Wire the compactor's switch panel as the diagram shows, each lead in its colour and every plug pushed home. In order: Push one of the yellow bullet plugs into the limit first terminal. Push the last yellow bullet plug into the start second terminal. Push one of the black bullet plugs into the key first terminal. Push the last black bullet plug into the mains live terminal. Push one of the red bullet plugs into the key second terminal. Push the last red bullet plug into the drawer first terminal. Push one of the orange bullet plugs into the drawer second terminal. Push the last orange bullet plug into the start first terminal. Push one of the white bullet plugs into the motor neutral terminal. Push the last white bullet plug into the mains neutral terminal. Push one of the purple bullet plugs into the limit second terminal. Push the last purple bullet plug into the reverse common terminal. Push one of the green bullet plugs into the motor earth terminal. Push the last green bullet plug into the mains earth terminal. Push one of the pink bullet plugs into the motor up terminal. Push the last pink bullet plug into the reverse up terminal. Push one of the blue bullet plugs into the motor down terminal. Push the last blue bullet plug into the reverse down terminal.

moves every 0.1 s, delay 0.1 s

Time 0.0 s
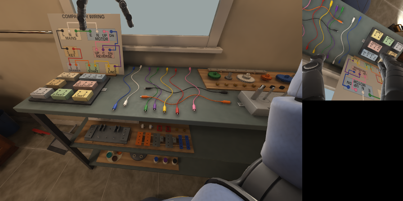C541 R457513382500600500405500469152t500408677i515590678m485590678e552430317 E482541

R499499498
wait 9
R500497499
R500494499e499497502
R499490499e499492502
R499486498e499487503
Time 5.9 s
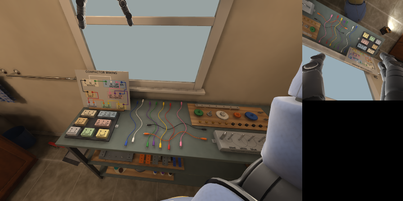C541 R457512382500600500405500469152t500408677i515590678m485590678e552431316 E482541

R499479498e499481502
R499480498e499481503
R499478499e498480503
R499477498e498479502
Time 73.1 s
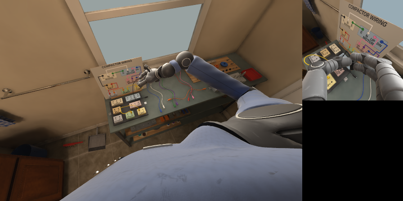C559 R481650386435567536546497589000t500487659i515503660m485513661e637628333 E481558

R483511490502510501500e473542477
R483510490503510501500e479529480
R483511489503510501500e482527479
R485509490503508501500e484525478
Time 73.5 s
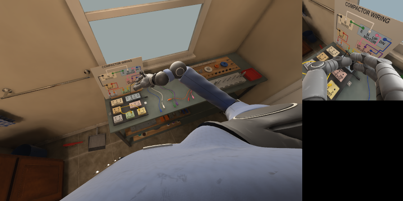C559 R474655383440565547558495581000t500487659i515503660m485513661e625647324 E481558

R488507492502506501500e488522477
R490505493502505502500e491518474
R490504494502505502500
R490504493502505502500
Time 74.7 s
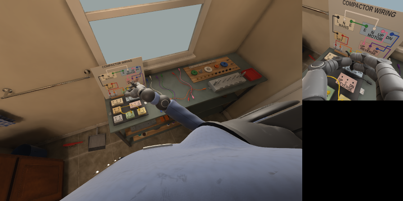C559 R462664377449558563575495566000t500487659i515503660m485513661e605675286 E481558

R491505495503506503500e476513473
R491506494503506502500e471514473
R491506494504506502500
R490506494504506502500
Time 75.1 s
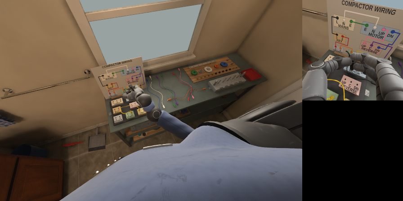C558 R459667375451554568580496560000t500487659i515503660m485513661e595681274 E481558

R490505494503506502500
R490505495503505502500e478507484
R490506495503505502500e481505486
R485509492503507503500e474506478
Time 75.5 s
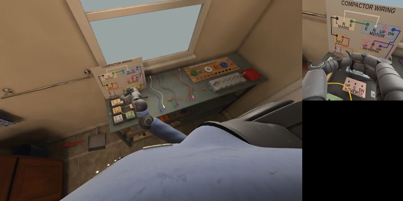C558 R456669373454551573583496555000t500487659i515503660m485513661e585685266 E481558

R473516485505510506500e460508465
R461522479506510506500e454507461
R457522479505507504500t500522484i500484488m500479487e457505470
R461518483503504502500e466502482
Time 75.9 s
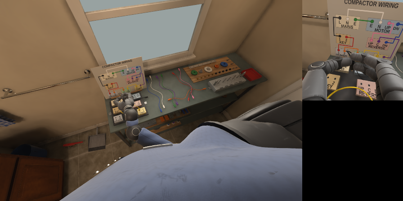C558 R443678367461542582590499544000t500487659i515503660m485513661e570688253 E481558

R467517487e475501491
R473518490500500501500
R479519493
R483517494
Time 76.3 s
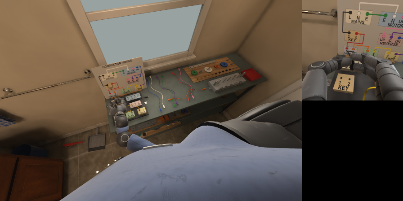C558 R432685363462540583591500541000t500487659i515503660m485513661e558688248 E481558

R485516495
R488513496
R491509497
R495505498
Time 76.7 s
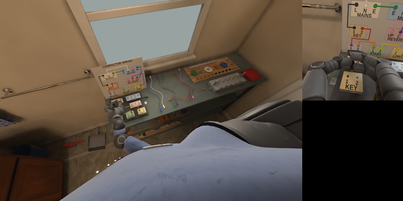C558 R425692361462540583591500541000t500487659i515503660m485513661e555688247 E481558

R498502498
hold
hold
R499499499
hold
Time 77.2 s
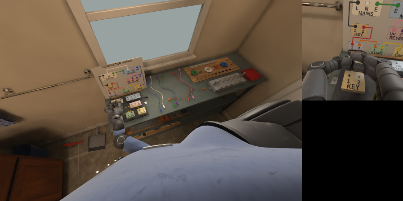C558 R424694361462540583591500542000t500487659i515503660m485513661e554688247 E481558

hold
R500499500
hold
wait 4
R498505493e501500500
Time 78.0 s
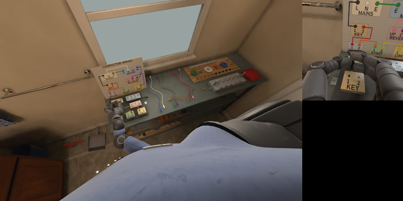C558 R424694361462540583591500542000t500487659i515503660m485513661e554688247 E481558

R496511489e501500497
R497510492e501500497
R498505498
R498504501
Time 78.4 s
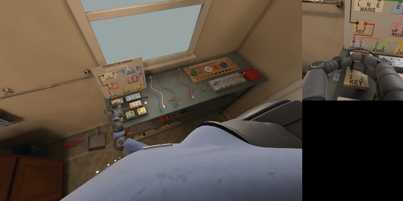C558 R423697359462540583591500541000t500487659i515503660m485513661e555688246 E481558

R498504501
R499504501
R499504500
R499505499
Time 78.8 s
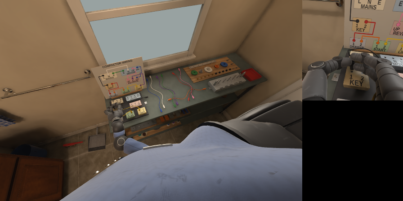C558 R423700360462540583591500541000t500487659i515503660m485513661e555688247 E481558

R500505496
R502506493
R504508490
R505510488
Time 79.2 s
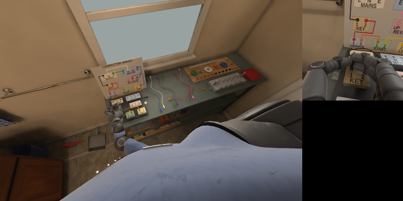C558 R423701359462540583591500541000t500487659i515503660m485513662e555688246 E481558

R505511487e508500495
R503508490
R503509492
hold
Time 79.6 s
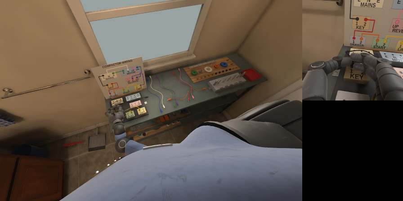C558 R424702357462539584591501541000t500486660i515502659m485513663e557688245 E481558

hold
R501505495t500520485i500488492m500481488
R500501497t500508493i500501497m500493493
R500501498t500494498i500515501m500506497
Rt500488500i500517502m500512498
R500500497t500486501i500521503m500513500
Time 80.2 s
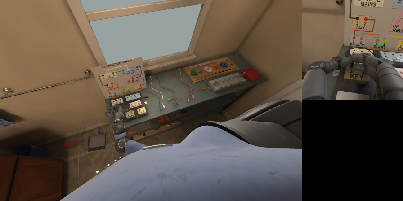C558 R424702357462540583591501541002t500485659i515506657m485513660e557688245 E481558

Rt500491500i500513501m500508500
Rt500498499i500506500m500502500
hold
Ri500499500
